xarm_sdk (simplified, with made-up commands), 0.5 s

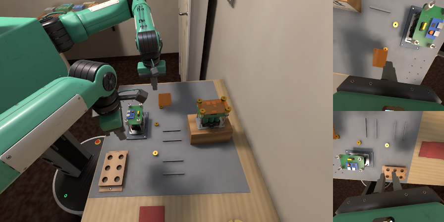R 480 -62 188, 1 0 -100, 50 -87 0, 20. L 492 233 128, 0 0 -100, -96 -29 0, 0. Base. Camera 707 -287 592, -21 63 -75, 97 24 -7
right.set_servo_cartesian([479.8, -62.2, 187.6, -180.0, -0.4, 29.7])
right.set_gripper_position(154)
left.set_servo_cartesian([491.7, 232.6, 127.6, 180.0, 0.1, -73.2])
left.set_gripper_position(0)
base.move(0.0, 0.0, 0.0)

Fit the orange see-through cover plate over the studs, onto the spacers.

right.set_servo_cartesian([479.4, -63.1, 188.0, -180.0, -0.4, 29.7])
left.set_servo_cartesian([504.9, 260.6, 116.7, 180.0, -2.6, -73.5])
left.set_gripper_position(351)
